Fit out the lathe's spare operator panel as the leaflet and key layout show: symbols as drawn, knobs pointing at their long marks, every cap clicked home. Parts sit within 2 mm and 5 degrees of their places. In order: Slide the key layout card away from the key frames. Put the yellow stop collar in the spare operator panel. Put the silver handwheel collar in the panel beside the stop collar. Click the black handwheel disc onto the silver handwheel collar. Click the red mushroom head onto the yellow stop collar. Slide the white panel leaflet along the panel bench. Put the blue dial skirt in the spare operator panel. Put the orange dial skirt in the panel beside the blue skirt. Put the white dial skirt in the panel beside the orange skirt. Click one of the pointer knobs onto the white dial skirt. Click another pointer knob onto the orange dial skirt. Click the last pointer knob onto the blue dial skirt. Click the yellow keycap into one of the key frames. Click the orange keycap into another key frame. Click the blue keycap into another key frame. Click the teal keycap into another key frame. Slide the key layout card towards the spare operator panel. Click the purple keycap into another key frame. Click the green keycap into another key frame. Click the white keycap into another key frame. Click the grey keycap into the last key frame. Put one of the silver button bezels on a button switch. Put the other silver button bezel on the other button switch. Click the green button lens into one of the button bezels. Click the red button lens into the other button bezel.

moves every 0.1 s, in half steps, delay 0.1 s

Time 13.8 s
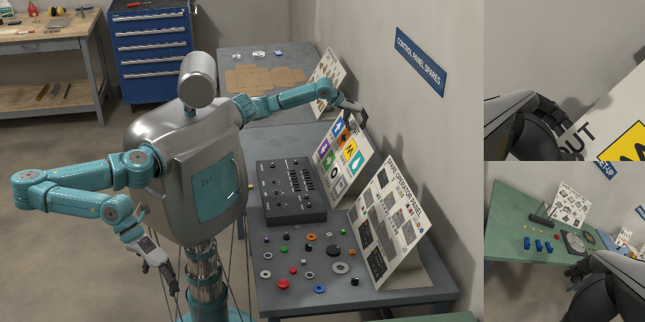C531 R425741507500600500575500433096t515488623i521606624m504606625e339691549 L600756727514599500401514494034t515478624i524429625m506429625e502735740

hold
hold
Lt500497500i500503500m500503500
Lt500495500i500505500m500505500
Lt500495500i500505500
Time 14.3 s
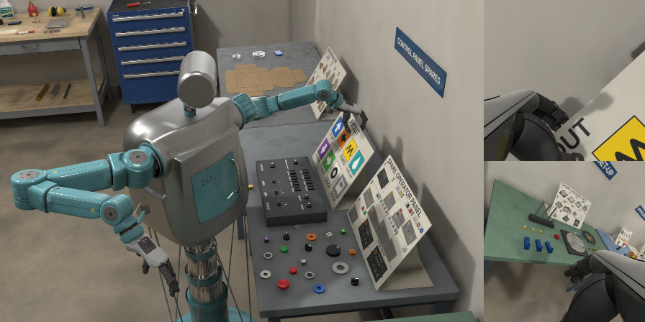C531 R425741507500600500575500433096t515488623i521606624m504606625e339691549 L599758727514599500401514494033t515477624i524429625m506430625e501735740

Lt500495500i500505500m500505500
Lt500495500i500505500m500505500
Lt500495500i500505500m500505500
Lt500496500i500506500m501505500
